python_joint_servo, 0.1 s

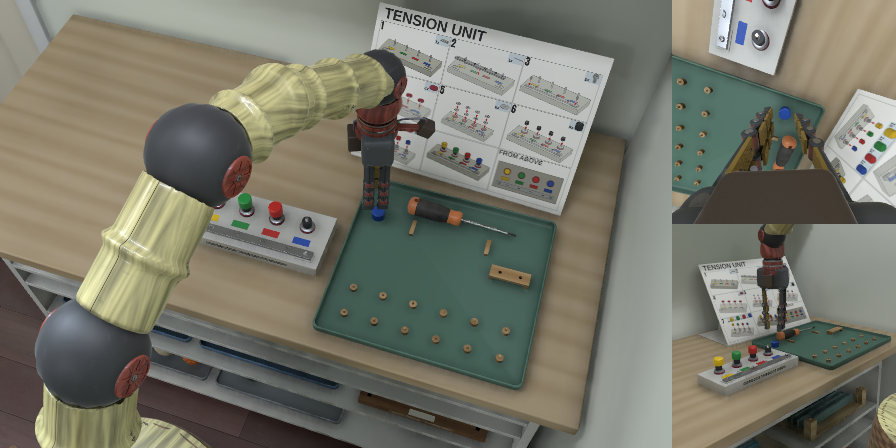R joints -3 26 25 72 0 57 -126, 701 43 88, 0 0 -100, 78 63 0, 35. Torso joints 141. Camera 35 -401 1153, 44 35 -83, 60 -80 -3
arm.servo_j([-0.061, 0.459, 0.429, 1.264, 0.003, 0.987, -2.191])
arm.gripper.move(0.035)
torso.move(0.141)

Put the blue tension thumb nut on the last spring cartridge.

arm.servo_j([-0.055, 0.472, 0.439, 1.261, 0.004, 0.959, -2.503])
